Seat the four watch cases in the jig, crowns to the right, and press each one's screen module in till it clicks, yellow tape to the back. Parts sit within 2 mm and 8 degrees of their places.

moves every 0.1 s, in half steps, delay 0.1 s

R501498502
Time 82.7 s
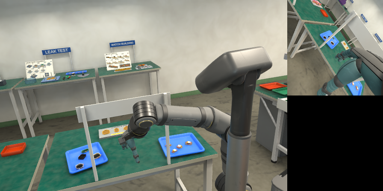C520 R480608411500600500450500587080t513490603i518589604m503590605e566590409

R501494502
R501484502e500484500
R501466504e500466500
R501448504e500450500
R501432504e496444498
R501432502e496444498
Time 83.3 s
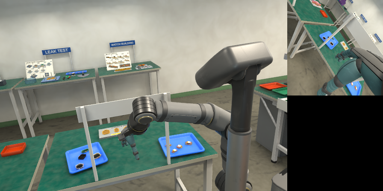C520 R480603411500600501450500587080t513490603i518589604m503590605e566586409

R501436502e497444500
R501444502e500444500
R500444503e500444500
R501444504e500444500
R501444504e500444500
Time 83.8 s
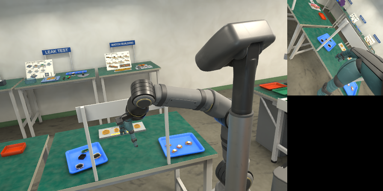C520 R480591410500600501450500587080t513490603i518589604m503590605e565575409

R503450503e504444502
R501462502e507448502
hold
hold
hold
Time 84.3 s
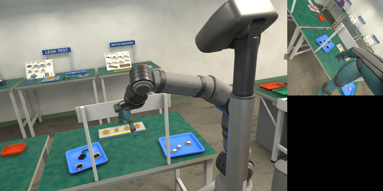C520 R480582410500600501450500587080t513490603i518589604m503590605e566564409

R501498504
hold
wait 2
B500497502
B500492506
B501487510
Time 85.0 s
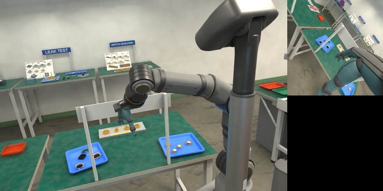C520 R480582410500600501450500587080t513490603i518589604m503590605e566564409

B501483513
B502478516
B502474520
B502469523
B502465526
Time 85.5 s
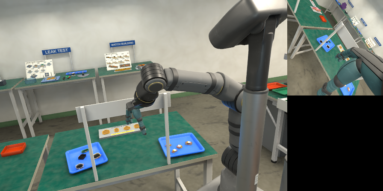C520 R488582411500600501445500584080t513490603i518589604m503590605e573564414

B503460530
B504456533
B505452536
B505449539
B505445542
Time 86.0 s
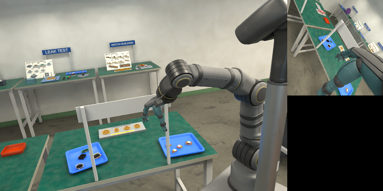C520 R505582413500600501436500577080t513490603i518589604m503590605e588564425

B505442544
B506438546
B506435549
B507432551
B507430553
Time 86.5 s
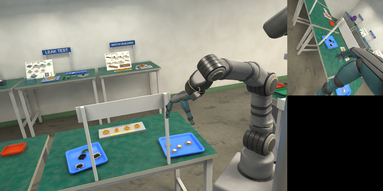C520 R528582420500600501425500566080t513490603i518589604m503590605e607564444

B508428554
B508426556
B508424558
B508422559
B508421560
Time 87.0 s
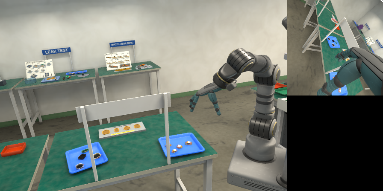C520 R553582432500600501413500550080t513490603i518589604m503590605e627564471

B509420561
B509419561
B509418561
B509418562
B509418562
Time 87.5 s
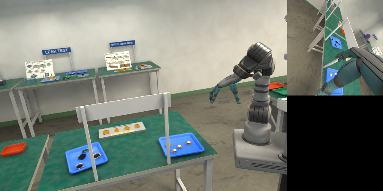C520 R578582452500600501405500530080t513490603i518589604m503590605e641564505

B509419562
B509419561
B509420561
B508421559
B508423558
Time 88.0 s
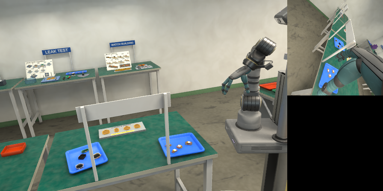C520 R599582476500600501400500509080t513490603i518589604m503590605e649564542

B508425557
B508426556
B507428554
B507431552
B507434550
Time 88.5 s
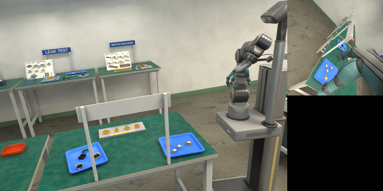C520 R612582502500600500401500490080t513490603i518589604m503590605e649564576

B506437548
B506439546
B505443543
B505446541
B504450538
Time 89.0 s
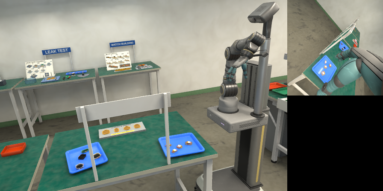C520 R619582524500600500403500474080t513490603i518589604m503590605e643564604

B504454535
B504458531
B503463528
B503467525
B502471522
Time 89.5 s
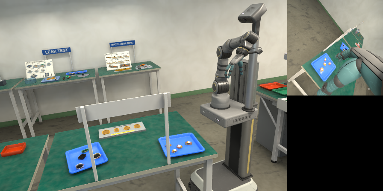C520 R622582541500600500407500463080t513490603i518589604m503590605e637564624

B502475519
B501480515
B501485511
B500489508
hold
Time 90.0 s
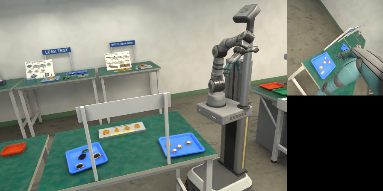C520 R623582549500600500409500458080t513490603i518589604m503590605e632564634

B500496504
B499494508
B498486516
B497478525
B497469534
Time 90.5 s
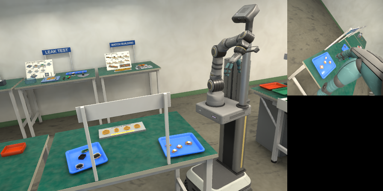C520 R625582551499600501410500456080t513490603i518589604m503590605e631564637

B496462542
B495455550
B495449558
B495443565
B495438570
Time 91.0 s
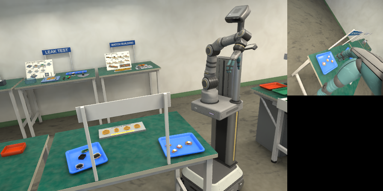C520 R634582570499600500420500441080t513490603i518589604m503590605e626564654

B495433575
B495429580
B494426584
B494424586
B495422587
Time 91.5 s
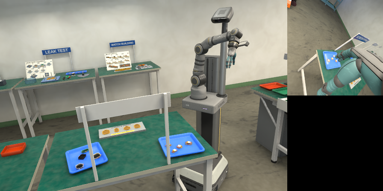C520 R640582602499600500439500421080t513490603i518589604m503590605e611564679

B495422588
B495422588
B495424586
B495425584
B494429581
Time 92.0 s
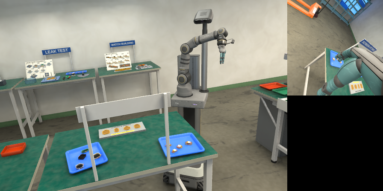C520 R638582638499600500465500406080t513490603i518589604m503590605e587564703

B494432577
B495437571
B495442565
B495448559
B495454552
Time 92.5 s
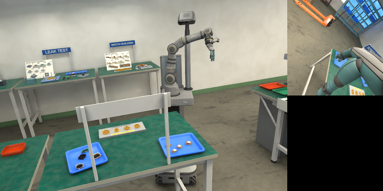C520 R627582666500600500490500401080t513490603i518589604m503590605e561564717

B496460545
B497468536
B497476528
B498484518
B499492509
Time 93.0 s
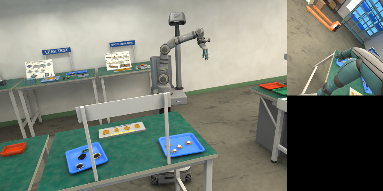C520 R619582680500600500503500400080t513490603i518589604m503590605e545564721

hold
hold
hold
hold
hold
